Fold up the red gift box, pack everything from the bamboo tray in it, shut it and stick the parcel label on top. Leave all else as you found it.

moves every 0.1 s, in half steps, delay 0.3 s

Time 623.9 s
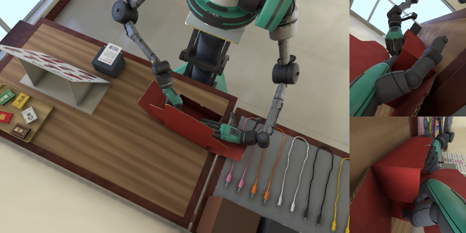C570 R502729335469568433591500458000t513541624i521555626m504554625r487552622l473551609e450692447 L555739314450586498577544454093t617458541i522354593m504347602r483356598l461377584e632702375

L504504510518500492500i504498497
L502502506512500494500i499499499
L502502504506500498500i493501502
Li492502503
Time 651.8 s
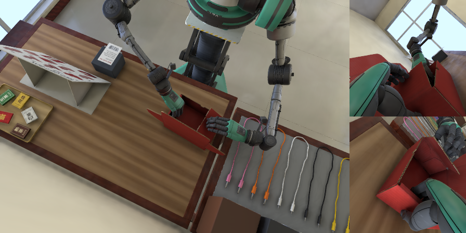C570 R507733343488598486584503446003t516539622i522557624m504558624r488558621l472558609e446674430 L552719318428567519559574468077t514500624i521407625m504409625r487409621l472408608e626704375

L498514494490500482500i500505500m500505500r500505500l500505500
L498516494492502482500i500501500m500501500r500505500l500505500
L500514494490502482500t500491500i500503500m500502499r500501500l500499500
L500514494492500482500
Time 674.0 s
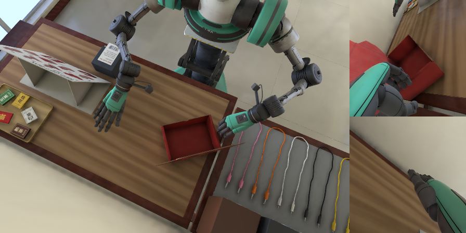C570 R446714330482597485452478415027t554605575i526640601m504653602r482645597l460625583e445704436 L564715316494599490598508518035t515478624i521428625m504428625r488428621l473426609e653699370

Ri498491508
Ri498491508
Ri498491508
Ri499495504
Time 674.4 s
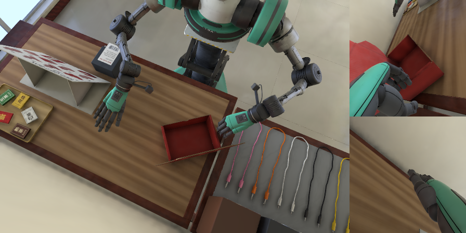C570 R446715330482597485452478415027t554604575i526640601m504653602r482645597l460625583e446703436 L564715316494599490598508518035t515478624i521428625m504428625r488428621l473426609e653699370

Ri499497502
Ri500497502
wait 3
Re492490500
Re478470505
Re468452507
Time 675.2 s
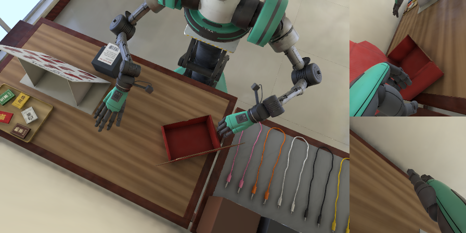C570 R446715330482597485452478415020t556604574i523624615m504653602r482645597l460623585e446703436 L564715316494599490598508518035t515478624i521428625m504428625r488428621l473426609e653699370

Re468444507
R500500502500500500500e470444507
Re474444505
Re480452503
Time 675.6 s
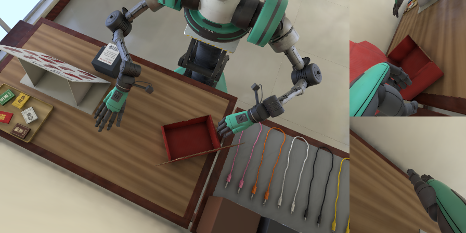C570 R446715330482597485452478415019t556604574i523624615m504653602r482645597l460623585e442698437 L564715316494599490598508518035t515478624i521428625m504428625r488428621l473426609e653699370

hold
hold
hold
hold
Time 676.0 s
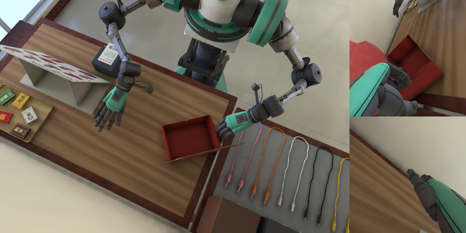C570 R446715330481597485452478415019t556604574i523624615m504653602r482645597l460623585e437688438 L564715316494599490598508518035t515478624i521428625m504428625r488428621l473426609e653699370

R468510493502516506500
R438522484502532510500
R419532478502540512500
R417532476502540514500
R415532476504540514500e525502449
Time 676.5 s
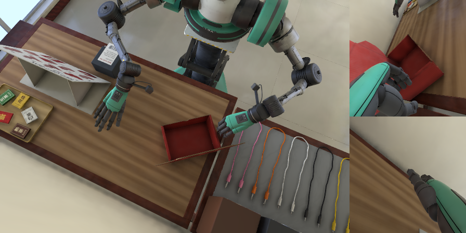C570 R444715330480597486449478417019t556604574i524624615m504653602r482645597l460623585e437687437 L564715316494599490598508518035t515478624i521428625m504428625r488428621l473426609e653699370

R415532474504540514500e529500441
R413532472502540516500e534498437
R413534472502540516500
R415530472502538514500
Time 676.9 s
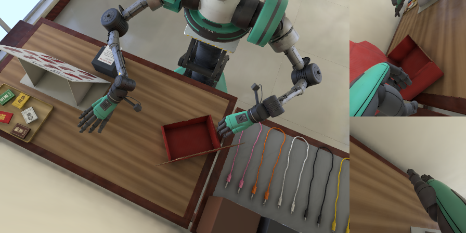C570 R428722326470595496430475433019t556604574i524624615m504653602r482645597l460623585e441689428 L564715316494599490598508518035t515478624i521428625m504428625r488428621l473426609e653699370

R421530474502536514500
R441520479500526512500
R472510491
hold
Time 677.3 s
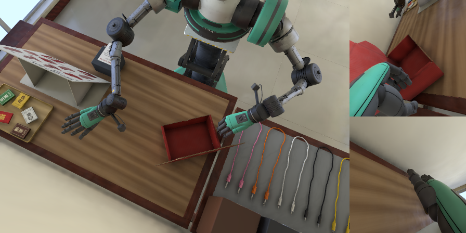C570 R412727321463593506418470451019t556604574i524624615m504653602r482645597l460623585e449688415 L564715316494599490598508518035t515478624i521428625m504428625r488428621l473426609e653699370

hold
R498498500500500500500
hold
hold
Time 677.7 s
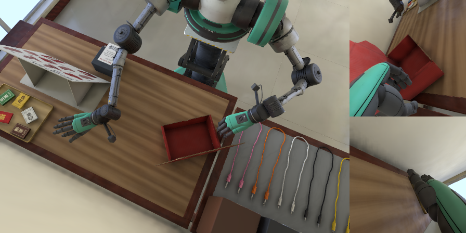C570 R402731318459590512414466463019t556604574i524624615m504653602r482645597l460623585e457687406 L564715316494599490598508518035t515478624i521428625m504428625r488428621l473426609e653699370

hold
hold
R500500502
R498500504 B500500501
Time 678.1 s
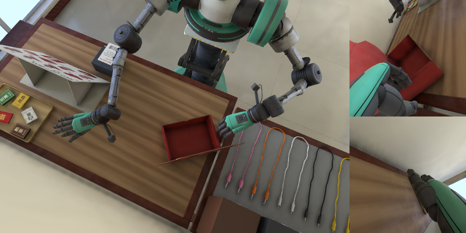C570 R402731318459590512414466463019t556604574i524624615m504653602r482645597l460623585e457687406 L564715316494599490598508518035t515478624i521428625m504428625r488428621l473426609e653699370

R494500508500502500500 B500500503
R492498512 B500500505
R490498514500502500500 B501500506
R486500518500504500500 B501500508
R485502520 B501500509
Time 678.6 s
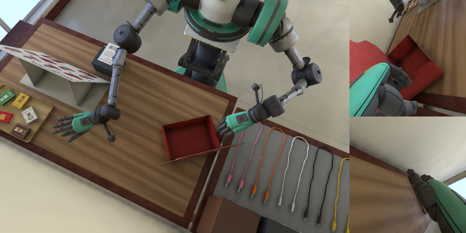C570 R402731318459590513413466463019t556604574i524624615m504653602r482645597l460623585e456687406 L565715316494599490598508518035t515478624i521428625m504428625r488428621l473426609e653699371

R483502524500504500500 B500499511
R479498531500506500500 B501499512
R477498533500506500500 B501499514
R475498535500506500500 B501500515
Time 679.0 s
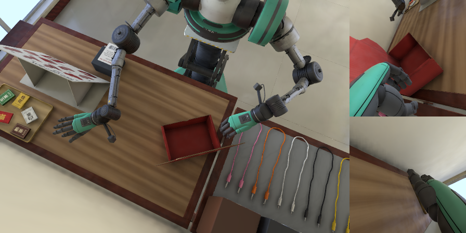C570 R402731318459590512414466463019t556604574i524624615m504653602r482645597l460623585e455687406 L567715316494599490598508520035t515478624i521428625m504428625r488428621l473426609e655699372

R473500537500506500500 B501500516
R471498541500508500500 B501500517
R469498543500508500500 B501499519
R467500545502508500500 B501499521
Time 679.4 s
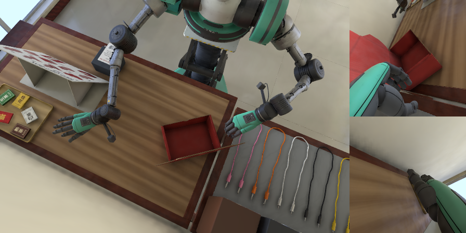C570 R402731318459590512414466463019t556604574i524624615m504653602r482645597l460623585e452688407 L572715316494599490597508524035t515478624i521428625m504428625r488428621l473426609e657699376

R463500549502508500500e471496535 B501499521
R463500551500508500500e469494537 B501499522
R461498553500510500500 B501499523
R461498555500510500500 B502499524
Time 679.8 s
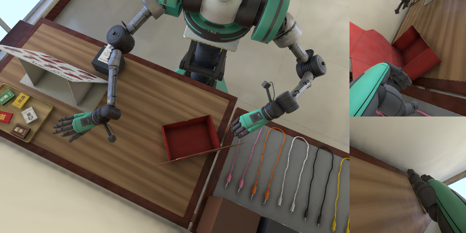C570 R402731318459590513414466463019t556604574i524624615m504653602r482645597l460623585e449689407 L579715317495599489595508529035t515478624i521428625m504428625r488428621l473426609e660699381

R459500555500510500500 B502499524
R459498555500510500500 B502499525
R457500559500510500500 B501499526
R458498561500510500500 B501499526
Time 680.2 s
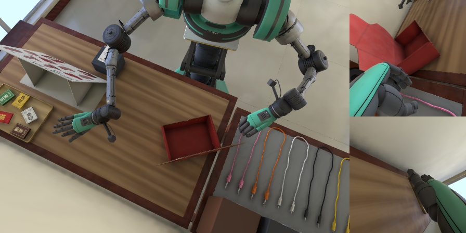C570 R402731318459590512414466463019t556604574i524624615m504653602r482645597l460623585e445688407 L587715318496599489593508535035t515478624i521428625m504428625r488428621l473426609e664699387

R456498561500510500500 B502499526
R456498561500512500500 B502499527
R456502561502512500500 B502499527
R456500561502512500500 B501499527
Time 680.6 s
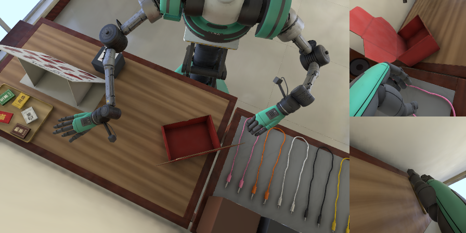C570 R403731318459590512414465463019t556604574i524624615m504653602r482645597l460623585e441688408 L595715319496599489591508541035t515478624i521428625m504428625r488428621l473426609e667699394

R456496561500510500500 B502499527
R456498561500510500500e473478543 B501499527
R456498561500510500500 B502499527
R455500559502512500500 B502499526
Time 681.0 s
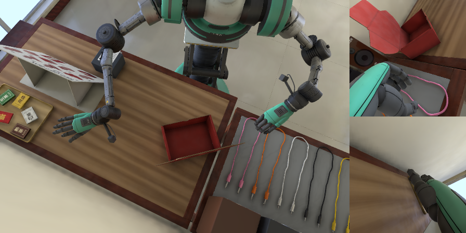C570 R403731318459590512414466463019t556604574i524624615m504653602r482645597l460623585e438686407 L605715322497599489587508549035t515478624i521428625m504428625r488428621l473426609e671699401

R457498559502510498500 B502499526
R457500557500510498500 B501500525
R459498557500510500500 B501500525
R461498555500510500500 B502499524
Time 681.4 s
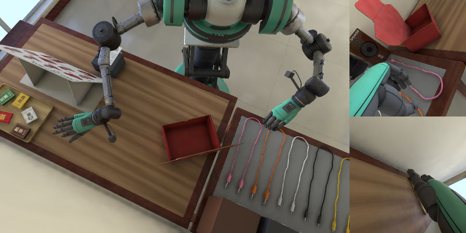C570 R403731317458590512414465463019t556604574i524624615m504653602r482645597l460623585e436682406 L613715325498599488584508554035t515478624i521428625m504428625r488428621l473426609e673699409

R461498551500510500500 B502499524
R461500549500510500500 B501499523
R465500549502508500500 B501499522
R467496549500508500500 B501499520
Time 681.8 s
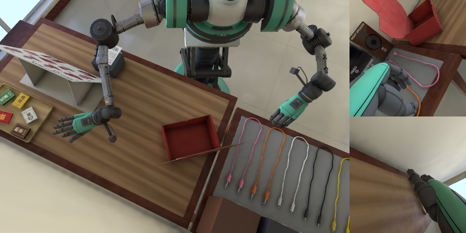C570 R403731317459590512414466463019t556604574i524624615m504653602r482645597l460623585e434678405 L622715329499599488579508561035t515478624i521428625m504428625r488428621l473426609e676699417

R467498545500508500500 B501500519
R469500539500508500500 B501499518
R473498537502506500500 B501499517
R473498535500506500500 B501499516
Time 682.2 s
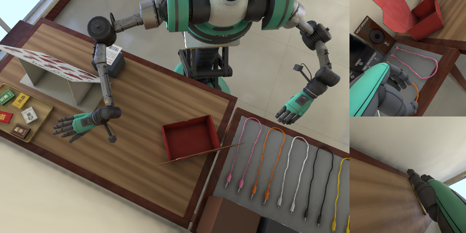C570 R403731317459590512414466463019t556604574i524624615m504653602r482645597l460623585e434673403 L628715333500599488575508565035t515478624i521428625m504428625r488428621l473426609e677699424

R475500533500506500500 B501500515
R479498531500506500500 B501500513
R481500527 B501500511
R485500522500504500500 B501499510
